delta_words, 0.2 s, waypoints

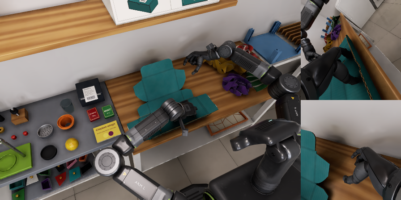R 228 754 776, -49 82 -30, -45 6 89, 47, tips 15 4 123, 15 89 124, 6 44 74, -10 40 66, -21 39 60. L 178 815 495, -8 96 27, -91 3 -40, 81, tips 14 2 124, 24 -94 125, 6 -94 125, -10 -40 65, -21 -39 58. Base. Camera 833, 1 81 59, 100 -1 0

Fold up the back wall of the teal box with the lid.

R left 1 down 1 away 1 tipaway 0 open 40t499474495i503527491m497532534r498515531l500503520 L left 3 down 12 away 1 tipnear 1 close 3t501497500i500501501m500500500r500500500l501500499 B500500500
